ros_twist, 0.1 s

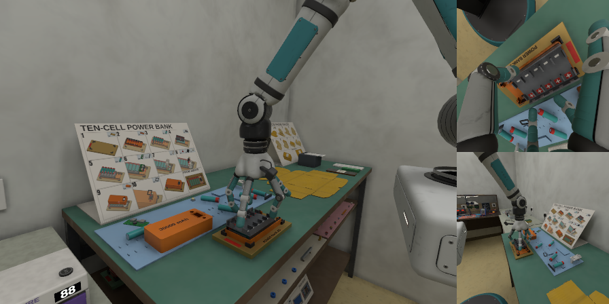R 457 17 69, -4 -5 -100, 99 -14 -3, 84, tips 0 -50 147, 112 -36 130, 29 40 147, -29 40 147, -112 -36 130. Base. Camera 221 526 305, 53 -83 -16, -84 -54 3

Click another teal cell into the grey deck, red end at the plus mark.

twist: {linear: {x: 0.010, y: -0.004, z: 0.046}, angular: {x: 0.02, y: -0.03, z: -0.09}}
gripper: {position: 0.075}
thumb: {thumb_x: 0.000, thumb_y: 0.039, thumb_z: 0.000}
index: {index_x: 0.000, index_y: 0.000, index_z: 0.000}
middle: {middle_x: -0.026, middle_y: -0.037, middle_z: 0.000}
ring: {ring_x: 0.021, ring_y: -0.030, ring_z: 0.000}
little: {little_x: 0.000, little_y: 0.000, little_z: 0.000}
cmd_vel: {linear: {x: 0.000, y: 0.000}, angular: {z: 0.00}}
